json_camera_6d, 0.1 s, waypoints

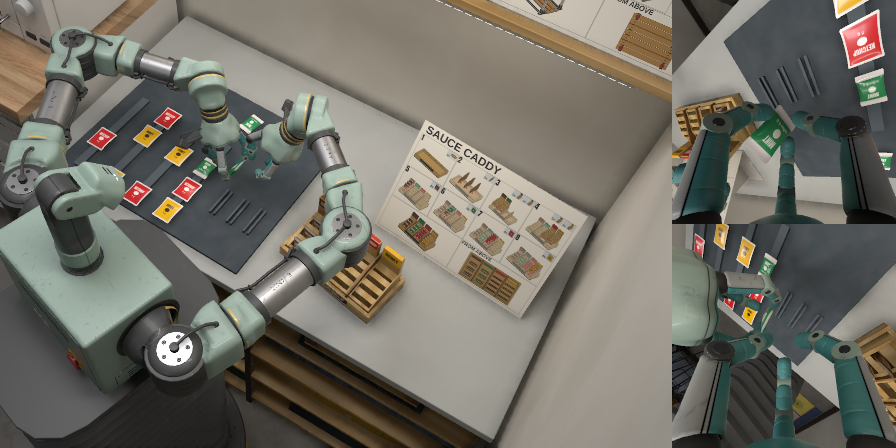R -168 -138 1692, -50 34 79, 71 68 16, 28, tips 0 -22 147, 19 11 147, -19 11 147. L -248 -130 1757, 11 72 68, -87 -26 41, 31, tips 0 19 143, 24 -8 145, -25 -9 145. Base. Camera 1575, 9 -54 -84
{"right": {"position": [-0.168, -0.138, 1.692], "rotation": [0.487, -0.647, 0.587, 0.713, 0.682, 0.160], "gripper": 0.028, "thumb": [0.000, -0.022, 0.147], "index": [0.019, 0.011, 0.147], "middle": [-0.019, 0.011, 0.147]}, "left": {"position": [-0.248, -0.130, 1.757], "rotation": [-0.473, 0.643, -0.603, -0.875, -0.259, 0.410], "gripper": 0.031, "thumb": [0.000, 0.019, 0.143], "index": [0.024, -0.008, 0.145], "middle": [-0.025, -0.009, 0.145]}, "base": [0.000, 0.000, 0.000]}

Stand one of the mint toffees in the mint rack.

{"right": {"position": [-0.173, -0.140, 1.690], "rotation": [0.518, -0.603, 0.606, 0.678, 0.722, 0.139], "gripper": 0.028, "thumb": [0.000, -0.022, 0.147], "index": [0.019, 0.012, 0.147], "middle": [-0.019, 0.011, 0.147]}, "left": {"position": [-0.229, -0.128, 1.749], "rotation": [-0.576, 0.654, -0.491, -0.798, -0.320, 0.510], "gripper": 0.015, "thumb": [0.000, 0.017, 0.142], "index": [0.009, -0.005, 0.140], "middle": [-0.008, -0.005, 0.140]}, "base": [0.000, 0.000, 0.000]}
